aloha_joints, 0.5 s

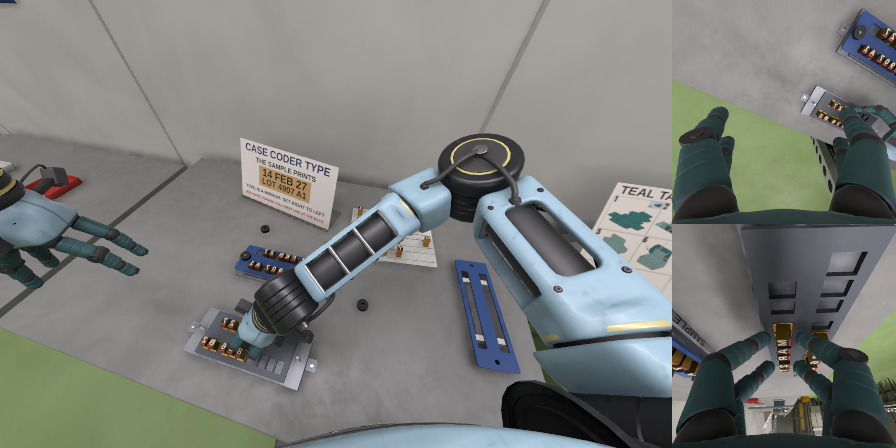R joints 97 7 -112 119 -120 49 151, 310 135 49, 18 46 -87, -91 42 4, 25, tips 19 -21 130, 19 20 131, -19 18 131, -19 -18 130. L joints 122 80 -100 117 -75 106 -51, 382 341 235, 0 0 -100, 0 -100 0, 112, tips 19 66 131, 19 -66 131, -19 -66 131, -19 66 131. Torso joints 701. Base. Camera 131 -11 540, 66 -11 -74, -17 -99 0
[2.130, 1.392, -1.753, 2.045, -1.310, 1.853, -0.889, 1.00, 0.019, 0.066, 0.131, 0.019, -0.066, 0.131, -0.019, -0.066, 0.131, -0.019, 0.066, 0.131, 1.701, 0.115, -1.946, 2.072, -2.094, 0.852, 2.640, 0.22, 0.019, -0.021, 0.130, 0.019, 0.020, 0.131, -0.019, 0.018, 0.131, -0.019, -0.018, 0.130, 0.701, 0.000, 0.000, 0.000]

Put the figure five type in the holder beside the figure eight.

[2.131, 1.392, -1.753, 2.046, -1.310, 1.853, -0.889, 1.00, 0.019, 0.066, 0.131, 0.019, -0.066, 0.131, -0.019, -0.066, 0.131, -0.019, 0.066, 0.131, 1.717, 0.121, -1.927, 2.081, -2.066, 0.862, 2.630, 0.21, 0.019, -0.020, 0.131, 0.019, 0.020, 0.131, -0.019, 0.020, 0.131, -0.019, -0.020, 0.131, 0.701, 0.000, 0.000, 0.000]
